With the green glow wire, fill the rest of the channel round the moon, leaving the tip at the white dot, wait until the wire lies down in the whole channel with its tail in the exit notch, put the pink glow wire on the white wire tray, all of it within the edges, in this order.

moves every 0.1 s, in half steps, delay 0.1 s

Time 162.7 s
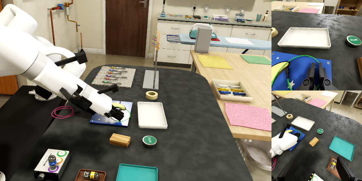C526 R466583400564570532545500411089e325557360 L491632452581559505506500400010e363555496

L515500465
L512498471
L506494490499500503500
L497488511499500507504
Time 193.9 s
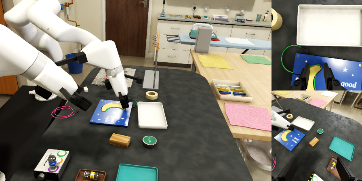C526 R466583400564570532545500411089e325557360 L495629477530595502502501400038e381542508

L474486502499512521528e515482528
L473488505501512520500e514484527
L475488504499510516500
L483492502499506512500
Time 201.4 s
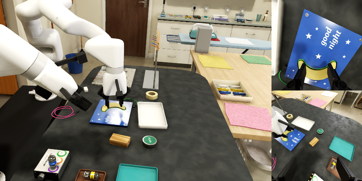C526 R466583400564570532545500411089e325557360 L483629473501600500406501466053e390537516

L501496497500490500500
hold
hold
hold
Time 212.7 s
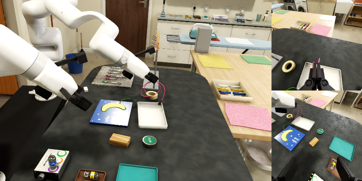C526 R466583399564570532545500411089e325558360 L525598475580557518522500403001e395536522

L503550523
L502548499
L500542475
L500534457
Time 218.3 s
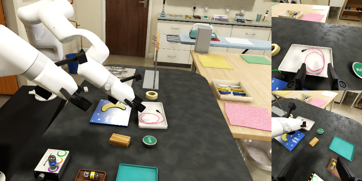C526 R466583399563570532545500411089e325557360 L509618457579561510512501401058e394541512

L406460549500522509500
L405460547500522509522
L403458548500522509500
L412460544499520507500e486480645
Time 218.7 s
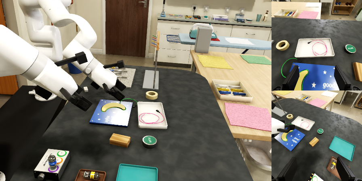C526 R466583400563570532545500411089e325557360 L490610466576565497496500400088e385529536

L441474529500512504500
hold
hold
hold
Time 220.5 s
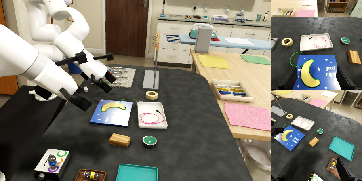C526 R466583400564570532545500411089e325557360 L481605471574567492489500401089e383526556

done
